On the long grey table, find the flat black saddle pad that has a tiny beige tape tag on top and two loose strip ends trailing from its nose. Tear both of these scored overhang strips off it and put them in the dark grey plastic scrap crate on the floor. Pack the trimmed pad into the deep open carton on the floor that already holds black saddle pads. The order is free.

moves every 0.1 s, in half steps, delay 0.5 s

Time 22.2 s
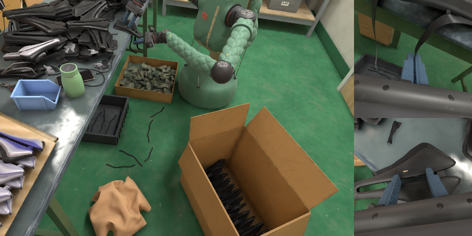C547 R435686614452578459433498574050e431614755 L446713609404527497494488599001e575686511

hold
hold
L503498498499498498500
L513502486500492493500
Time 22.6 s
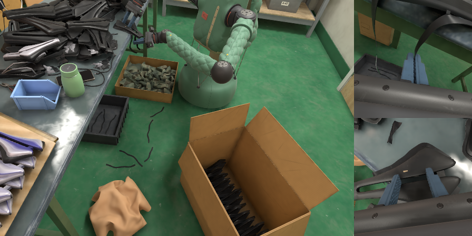C547 R435686614452578459433498574050e431615755 L446713609404527497494488599001e575686511

L522506474499484487500
L528508461498478480500e502468496
L533508453498472476500e497462499
L536508451497470474500e497466499
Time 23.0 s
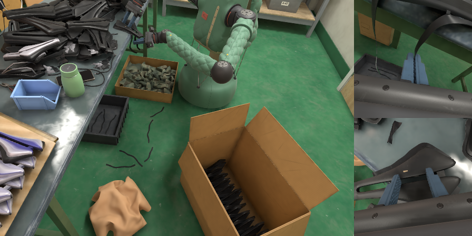C547 R435686614452578459433498574050e431615755 L446712609404528497493488599001e575686511

L539510452497470474500e497468499
L541514451498470473500e501474497
L542516445498470473500e503480498
Re490518494 L545520439499472475500e515486494
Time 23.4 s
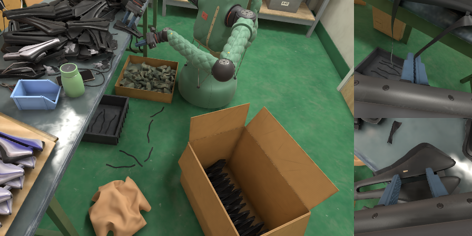C547 R435686614452578459433498574050e431615755 L452714601410540482477491597001e576680511

R496532498e491520496 L545518439500476479500e527490491
Re490524499 L545518439500480484500e535494489
L541516439500482488500e542496485
R495534503 L541518439500484488500
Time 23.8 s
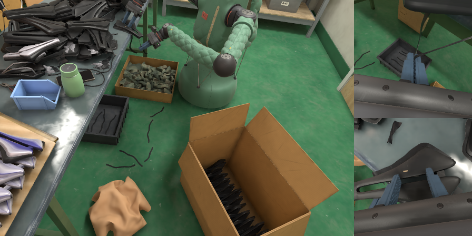C547 R435686613452578459433498574050e431614754 L460716591424554464457499590002e576674511

L537508453499492491500
L536504458499494494500
L536504458500494496500e549500488
L536506458500494496500e546498492
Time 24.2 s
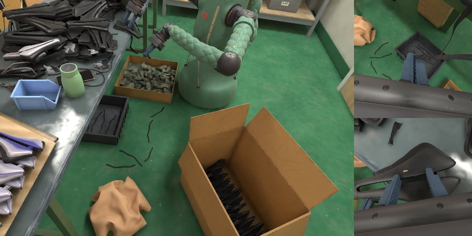C547 R435686613452578459434498575050e431614754 L469719579436562454445506584002e583671508

Re489522497 L533506458499494494500e545500490
L533504458499494494500e543502494
Re487512494 L530500464500494496500e540498493
L520506479e525506495
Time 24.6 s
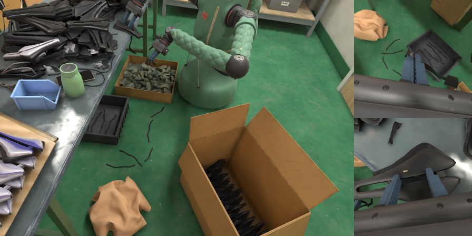C547 R436686613452578459433498575050e431614754 L477721569442565451441509580002e593671505

Re486516492
Le497502502
Re493530500
R497532502 Le497498502
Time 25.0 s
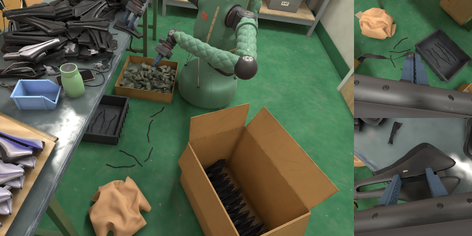C547 R435686613452578459433498574050e432615754 L484723560447567448438511578002e603671503

Re486514492
Le499508498
L500494500
hold
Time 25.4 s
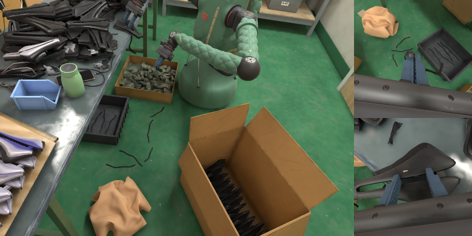C547 R435686613452578459433498574050e432615754 L484723559447567448438511577002e604670503

hold
hold
hold
L498496504
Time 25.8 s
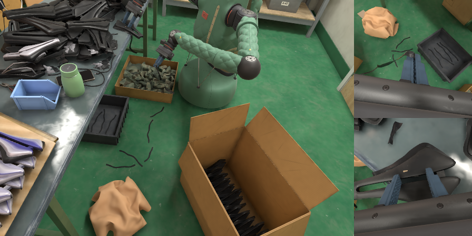C547 R435686613452578459433498574050e431614754 L485722559447567448438511577002e604670503

hold
L498498501
hold
hold
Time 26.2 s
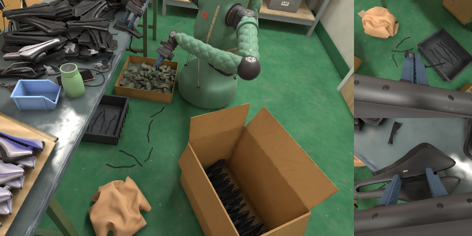C547 R435686613452578459433498574050e431614754 L485722559447567448438511577002e604670503

L501498502
hold
hold
hold
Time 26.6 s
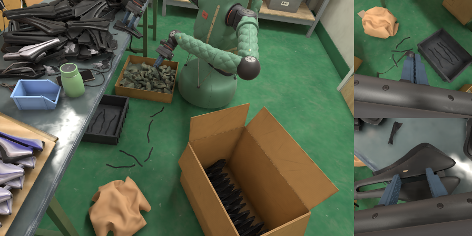C547 R435686613452578459433498574050e431614754 L484722559447567448438511577002e604670503

hold
hold
hold
hold
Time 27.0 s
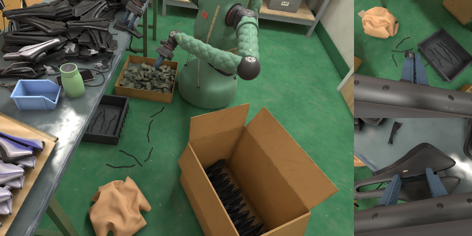C547 R435686613452578459433498574050e431614754 L484722559447567448438511577002e604670503

hold
hold
hold
hold
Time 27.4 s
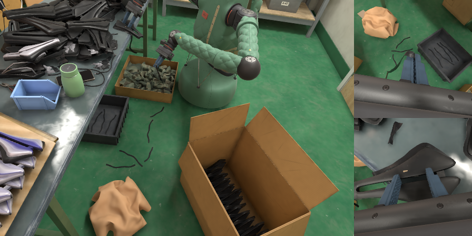C547 R435686613452578459433498574050e431614754 L484722559447567448438511577002e604670503

hold
hold
hold
hold
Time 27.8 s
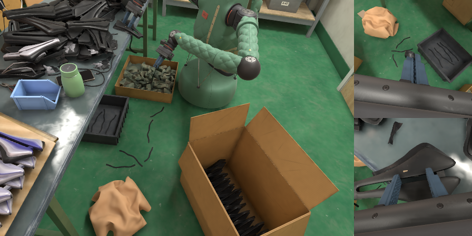C547 R435686613452578459433498574050e431614754 L484722559447567448438511577002e604670503

hold
hold
hold
hold
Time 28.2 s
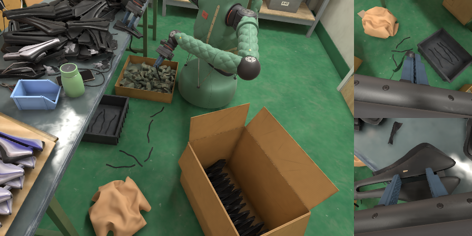C547 R435686613452578459433498574050e431614754 L484722559447567448438511577002e604670503

hold
hold
hold
hold
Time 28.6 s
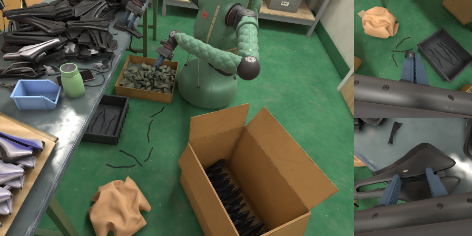C547 R435686613452578459433498574050e431614754 L484722559447567448438511577002e604670503

hold
hold
hold
hold
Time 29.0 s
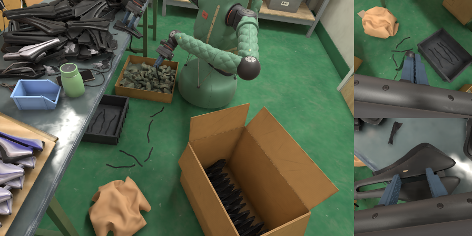C547 R435686613452578459433498574050e431614754 L484722559447567448438511577002e604670503

hold
hold
hold
hold
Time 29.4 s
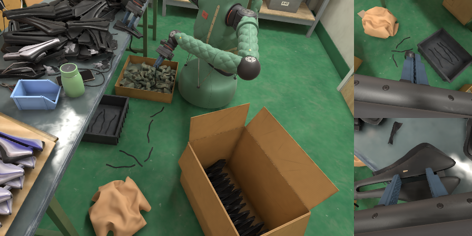C547 R435686613452578459433498574050e431614754 L484722559447567448438511577002e604670503

hold
hold
hold
hold
